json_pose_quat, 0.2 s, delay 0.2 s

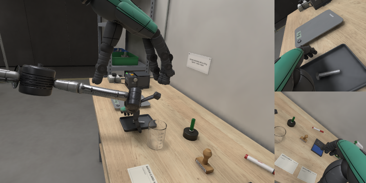R 511 7 349, 0 0 -100, 100 0 0, 96, tips 15 -12 123, 21 106 124, 4 106 125, -13 107 122, -28 104 102. L 655 361 10, 19 6 -98, 0 -100 -6, 96, tips 15 27 114, 21 -119 116, 4 -120 116, -13 -121 113, -28 -117 92. Camera 426 -265 432, 32 87 -37, 94 -32 6
{"right": {"position": [0.511, 0.007, 0.349], "rotation": [0.000, -0.707, -0.707, 0.000], "gripper": 0.096, "thumb": [0.015, -0.012, 0.123], "index": [0.021, 0.106, 0.124], "middle": [0.004, 0.106, 0.125], "ring": [-0.013, 0.107, 0.122], "little": [-0.028, 0.104, 0.102]}, "left": {"position": [0.655, 0.361, 0.010], "rotation": [0.029, -0.995, 0.001, -0.094], "gripper": 0.096, "thumb": [0.015, 0.027, 0.114], "index": [0.021, -0.119, 0.116], "middle": [0.004, -0.120, 0.116], "ring": [-0.013, -0.121, 0.113], "little": [-0.028, -0.117, 0.092]}}

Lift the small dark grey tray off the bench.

{"left": {"position": [0.656, 0.360, 0.006], "rotation": [0.029, -0.995, 0.002, -0.095], "thumb": [0.015, 0.026, 0.114], "index": [0.021, -0.120, 0.116], "middle": [0.004, -0.120, 0.117]}}
